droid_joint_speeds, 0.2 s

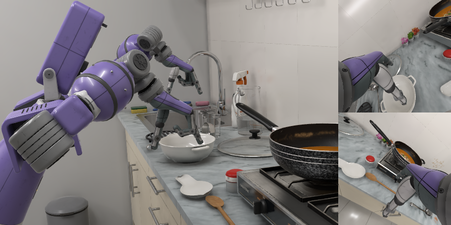R joints 44 100 26 128 96 -83 42, 410 -313 219, 0 0 -100, 100 0 0, 71, tips 15 -12 123, 16 104 124, 6 44 82, -10 39 75. L joints 145 42 -73 100 79 -98 55, 548 150 272, 0 0 -100, -100 0 0, 72, tips 15 12 123, 16 -105 124, 6 -44 75, -10 -40 66. Torso joints 313. Camera 159 -1397 505, 21 96 -18, 97 -22 -6

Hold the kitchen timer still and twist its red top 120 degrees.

[0.00, 0.00, 0.00, 0.00, 0.00, 0.00, 0.00, 0.25, 0.000, 0.000, 0.000, 0.000, 0.000, 0.000, -0.001, -0.008, -0.013, 0.002, -0.007, -0.013, 0.00, 0.00, 0.00, 0.00, 0.00, 0.00, 0.00, 0.25, 0.000, 0.000, 0.000, 0.000, 0.000, 0.000, 0.000, 0.000, 0.000, 0.000, 0.000, 0.000, 0.000]
